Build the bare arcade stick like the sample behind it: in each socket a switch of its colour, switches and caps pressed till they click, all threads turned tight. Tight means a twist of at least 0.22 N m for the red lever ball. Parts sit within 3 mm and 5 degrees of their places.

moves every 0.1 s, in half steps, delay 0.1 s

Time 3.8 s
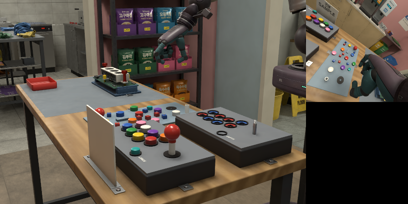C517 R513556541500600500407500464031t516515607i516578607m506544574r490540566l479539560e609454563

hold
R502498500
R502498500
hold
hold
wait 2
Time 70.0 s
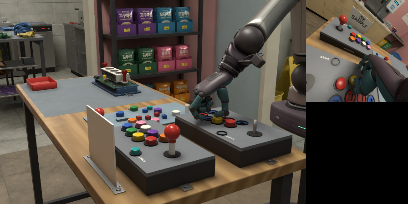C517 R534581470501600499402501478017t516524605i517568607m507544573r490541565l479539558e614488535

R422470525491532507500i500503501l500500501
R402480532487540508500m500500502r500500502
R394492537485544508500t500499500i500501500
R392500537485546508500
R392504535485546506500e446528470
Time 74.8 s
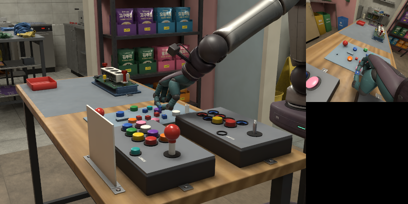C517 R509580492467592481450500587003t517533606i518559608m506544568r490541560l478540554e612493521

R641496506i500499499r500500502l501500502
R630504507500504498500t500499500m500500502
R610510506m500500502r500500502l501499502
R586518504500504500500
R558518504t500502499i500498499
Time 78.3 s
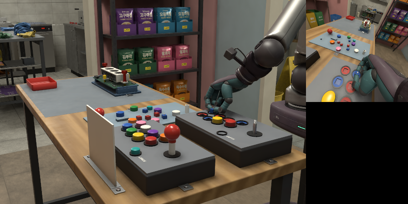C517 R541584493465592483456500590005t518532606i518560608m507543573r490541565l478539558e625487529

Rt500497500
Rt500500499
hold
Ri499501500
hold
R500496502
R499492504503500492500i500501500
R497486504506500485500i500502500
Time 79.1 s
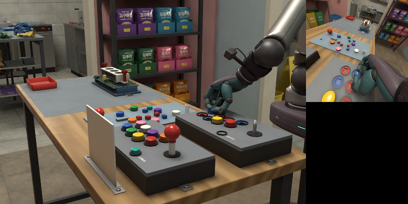C517 R541584493466593484456500590009t518529605i518564608m507543573r490541565l478539558e625487529

R497482504509500479500t500500501i500501500m500500501r500500501l500500501
R497480504512500475500
R495484507514500472500
R494488513517500466500
R491494517517500464500
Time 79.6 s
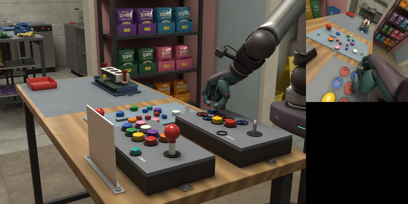C517 R541581494483598492456500590010t518529606i518565608m507543574r490541566l478539559e622488527

R491496519517500464500e460514480
R494502515512500475500
R496508512
R501518508
R501526506500500498500
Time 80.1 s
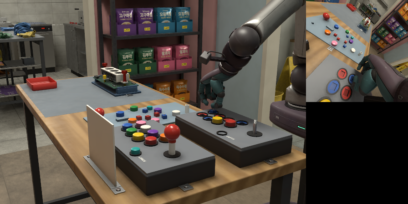C517 R540582497499600500456500590010t518529606i518565608m507543574r490541566l478539559e616490524

R501534504
R499538504
R499536506t500498503
Rt500497504
Rt501496506
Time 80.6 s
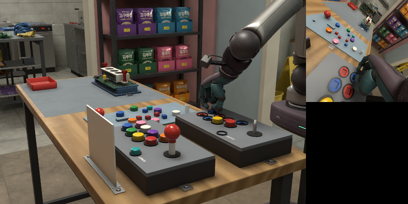C517 R540584496499600498455501589007t517532600i518565608m507543574r490541566l478539559e616491523

Rt501495508
Rt501494509
Rt501494510
R496512512t500487510i499506499
R490484513t500485510
R467470515504500499500t500484509
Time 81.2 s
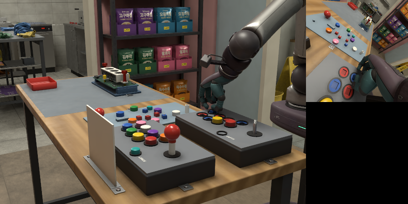C517 R540583497500600499456501590013t517528603i517568608m507543574r490541566l478539559e616491524

R433474519502496500500
R401484526
R382498533502494502500t500504497
R375510537t500507496
R375518537500494502500t500507496
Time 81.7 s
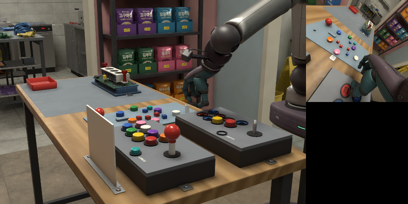C517 R523580502500600500454500589025t517517609i517571607m507543574r490541566l478539559e607495520

R375522537500494502500
R377526537500494502500
R384528534500494502500
R394530531500494502500
R413530526498494502500
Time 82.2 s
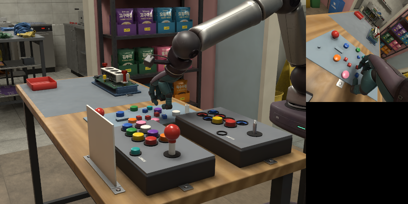C517 R498585508500600500450500587020t517523606i517571607m507543574r490541566l478539559e590505517

R432530521500494500500
R454524513
R475514508500496502500
hold
hold
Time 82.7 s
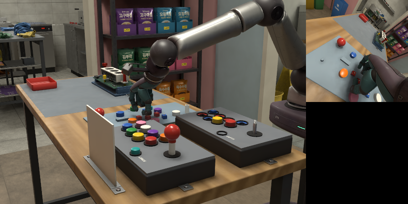C517 R486591512500600500447500585020t517523606i517571607m507543574r490541566l478539559e583511517

hold
hold
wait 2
R500512502500502500500t500510500i501489501
R500524502500504500500
R500528502t501508500i501495500
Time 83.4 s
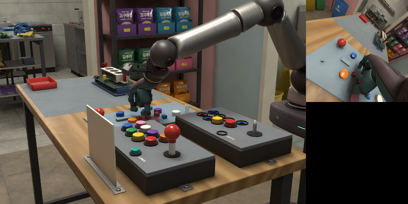C517 R486592512500600500447500585012t517527607i517565608m507543574r490541566l478539559e583511516

R500520500t501500500i500499499
R502510502t500496499i500497498m500500498r500500499l501501499
Rt500499500i500498500m499500500r500499500l501500500
Rt500503500
Rr500500501
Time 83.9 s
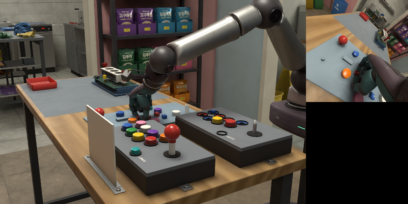C517 R486595512500600500448500586007t517530606i518560607m506543573r490540565l479539559e582512515

Rt500500499i500498499m500500501
Rt500502499i501496499m500500498r500501498l500501498
R502496500m500500497r500500497l500500497
R502488500m500500497
R511474495t500502499i500497499m500500497r500500497l500500498
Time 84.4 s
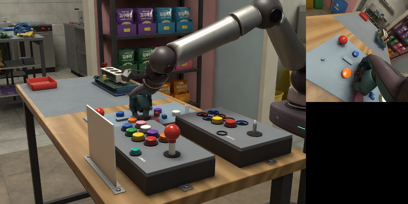C517 R486595512500600500448500586003t517533606i519559608m506543571r490540564l479539557e582512516

R526456488m500500497r500500497l500501498
R552446473500502500500
R581446459t500501500m500501499r500501499e556456504
R603454446i500498499m500501501e568452502
R614460440500502498500t501500500m500500502r500500501l500500501
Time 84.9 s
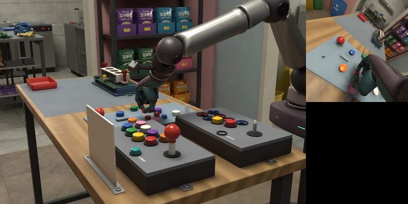C517 R495586507499600500449500586003t517533606i518559608m506544568r490541561l479540555e591505516

R616464438r500500502l500500502
R618468438500504500500m500500502
R618474436t499500500m500500502r499500502
R620480437i500499500m500500502l501499501
R622486437500502498500
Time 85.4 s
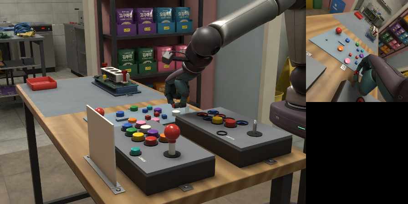C517 R519580493499600500451499587003t518533607i518559608m506543571r490541563l478540557e606497516

R620490437m500500501r500500501
R616496438498502498500l500500501
R607504445m500500501
R589514454500504498500r500500501
R567524467
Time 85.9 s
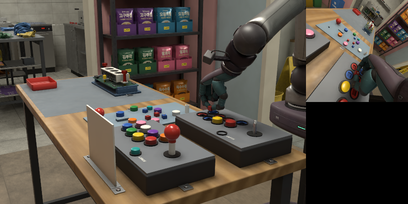C517 R542579480500600500452500587003t517533607i518559608m506543572r490541564l479539558e616494516

R544524478
R524516489
hold
hold
hold
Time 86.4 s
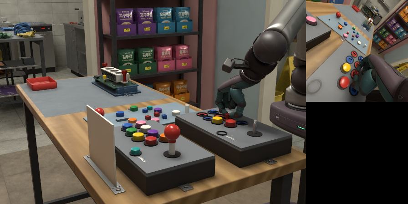C517 R550582476500600500453500588003t517533607i518559608m506543572r490541565l479539558e617494514

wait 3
R499504504500502502500
R501508504500504502500
R501510504
R502508502498504500500
hold
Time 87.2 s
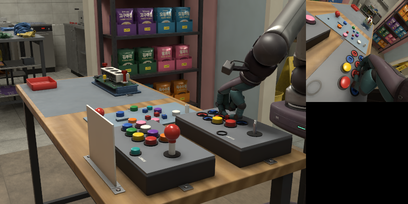C517 R550584476500600500454500589003t517533607i518559608m506543572r490541565l479539558e617495514

hold
R502500502500500500500
hold
hold
hold
Ri500500501
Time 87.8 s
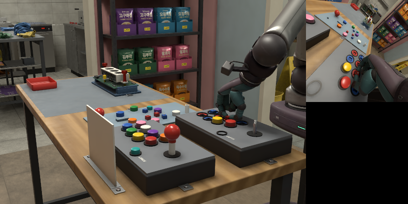C517 R550584476500600500455500589003t517532607i518559608m506543572r490541565l479539558e617495514

Rt500498500i500502500
Rt500495501i499505500
hold
Rt500498500
hold
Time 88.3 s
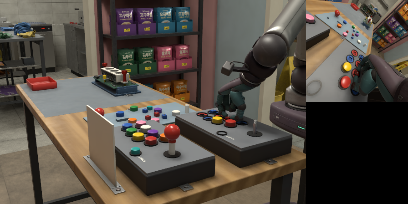C517 R550584476500600500455500589009t517529607i518563608m506543572r490541565l479539558e617495514

Rt500499499i500501500
hold
R500498502t500501500
R499490504t500501501i500501501
R499480504
R496474512i500501500
R491478521t500500499m500500501r500500501l500500501
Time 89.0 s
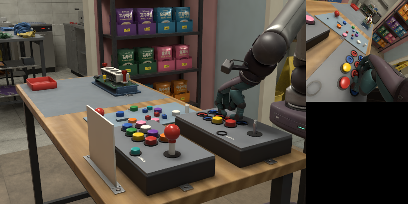C517 R549582476500600500455500589010t517529607i518564608m506543572r490541565l479539558e617494515

R488490525
R489502521m500500501
R494512513
R499522506
R501530504m500501501
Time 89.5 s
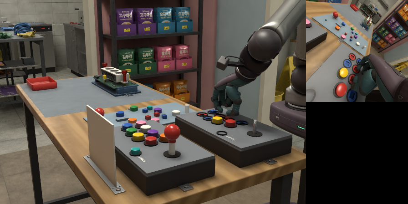C517 R547582480500600500455500589010t517529606i518565608m506543573r490541566l478539559e617494516

R501536504t500500501
R501538504
hold
Rt501497506
R499530510t501496508
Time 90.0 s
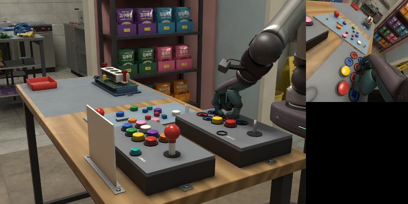C517 R548584479499600498454501589007t517532601i518565608m506544574r490541566l478539559e617494515

hold
Rt500494510
R497526510t499486509i499506499
R492500513504498499500t498480509i498512499
R484474516504494499500t498479508
R456466524504484499500t498483506
R422468537504474501500t499488502
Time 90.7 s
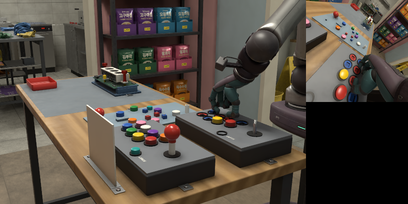C517 R546582481500600499453501588029t515516609i516576607m506544574r490541566l478539559e617493517

R395478554502466500500t501500499
R382490560500462502500t501505498
R382500560500462502500t501507498
R382508560500462502500
R382516560500462502500
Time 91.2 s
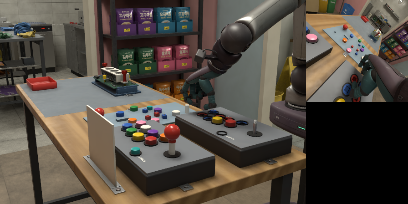C517 R524579491500600500433500575030t516515607i516577607m506544574r490541566l478539559e610494521

R384522558500462502500
R399534552500462502500
R417544543500462502500
R439550532500460502500
R456548522500462502500
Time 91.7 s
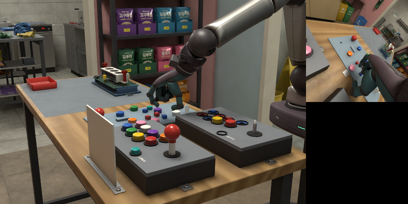C517 R503585501500600500416500554029t516516607i516577607m506544574r490541566l478539559e600497523

R476532515
R489516506498486500500
hold
hold
R502500502
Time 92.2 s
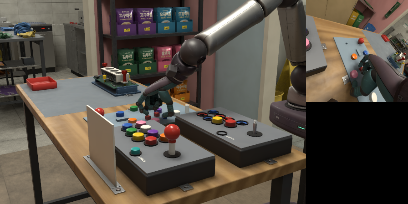C517 R499591503500600500409500541029t516516607i516577607m506544574r490541566l478539559e598497525

hold
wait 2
R500512502t501511499i501489500e492504501
R500522502t500502499i500498500m500500499e488506496
R500526502t500502499i500497500m500499500e487508494
R502520500t500501500i500495500e491506495
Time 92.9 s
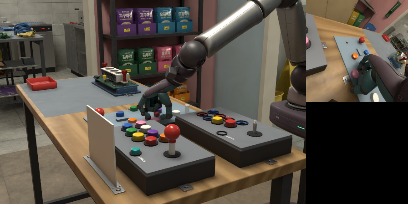C517 R498593503500600500409500541023t516521606i517573607m506544574r490541566l478539559e596498524

R502512502i501495500
Ri501495500
Rt501504500m500501500
Ri500499500
hold
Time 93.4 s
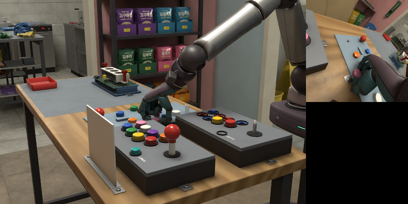C517 R499595503500600500409500541015t517526607i518566607m506544574r490541566l478539559e596498524

Rt500501499i500497499m500500499
R502494500t500502498i501494498m500500497r500500497l501500498
R502488500t500504498i501493498
R508474499i501495499m500500497r500500497l501501497
R523456497m500500497r500500497
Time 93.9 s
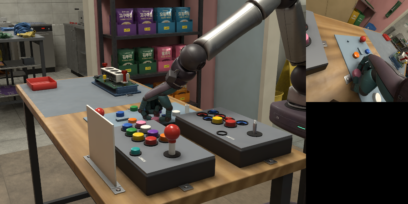C517 R499594503500600500409500541012t517527606i518564607m506544571r490540563l479540557e596498524

R546440492t500502500i500496499m500500497l501500498
R573432486t500501500i500497499m500500497r500500497l500500498
R593438483t500499500m500500497r500501498l500500498
R608450479m500500499r500501499
R616464478i500498499m500500501r500501501l500500501
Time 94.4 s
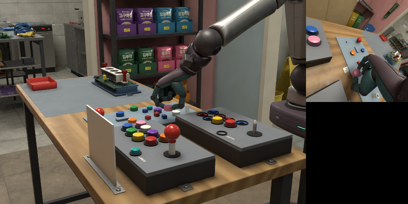C517 R513582500500600500409500541013t517526607i518564608m506544567r490541560l479540554e610491529

R621474477m500500503r500500502l500500502
R616482478m500500503r500500503
R606490481t499500500i500499500m500500503l501499502
R587500484r500499502
R568512488m500500502
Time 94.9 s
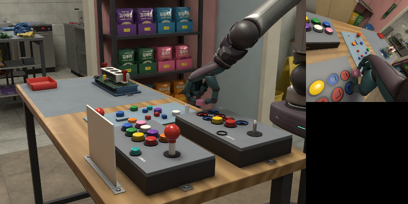C517 R536578495500600499409500541013t517526607i517565608m506544571r490541563l479539557e623486537

R548516493r500500501l500500501
R527510496500500500500r500500501
R510504499m500500501
Rl500500501
hold
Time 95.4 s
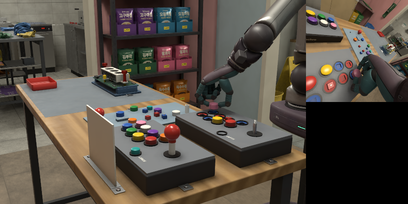C517 R541580494500600500409500541013t517526607i517565608m506544572r490540564l479539559e625485538

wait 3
R501500504
R501502504
R501508504r500500501
R499512504
R500516502
R500518502
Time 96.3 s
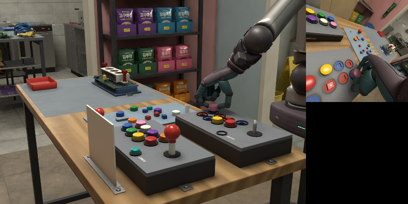C517 R541582494500600500409500541013t517526607i517565608m506544572r490540565l479539559e625486537

R502512502
R502506502
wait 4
Ri500499500
Rt500499500i500501500
Rt500496501i500503500
Rt499494501i499506500
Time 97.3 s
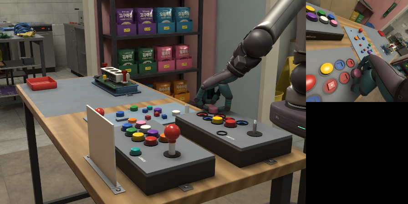C517 R541584494500600500409500541015t517524607i517566608m506544573r490540565l479539559e624486536

Rt499496500i499507500m500500501
Rt500499499i499504500l500500501
Rm500500501r500500501
Rt501501499m500500501
hold
R500494502
R499482504
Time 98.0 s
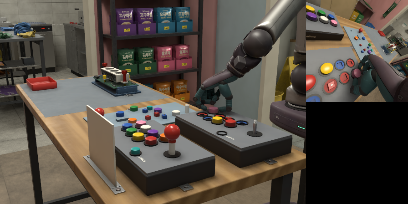C517 R541584494500600500409500541021t517521606i517572608m506544574r490540566l478539560e624486536

R495468505
R480468509
R468478514
R468496514
R478508509
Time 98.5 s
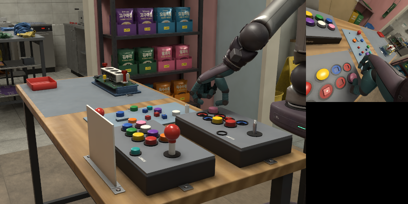C517 R537579495500600500409500541021t517521606i517572608m506544574r490540566l478539560e624486537

R491518507
R497526504
R502532502
R502540502t500500501
R501540504
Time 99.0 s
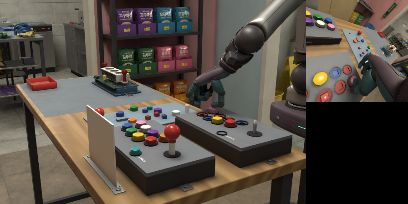C517 R536582495500600499409500541020t516523604i517572608m506544574r490540566l478539560e622486536

Rt501499503
Rt501497504
Rt502496504
Rt502496505
Rt502495505
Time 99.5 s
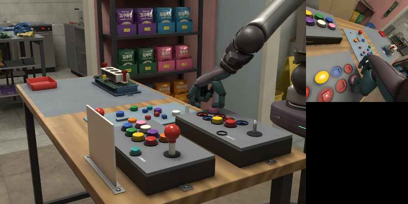C517 R537582495501600498409502541019t516524603i517572608m506544574r490540566l478539560e622486535

R495518509t502498503i500499499
R488488510506504503500t502497504
R465474519506510503500i500499500
R427474530504520503500t501498504
R399488540502528502500t500500501
R384508546500532502500t499501499
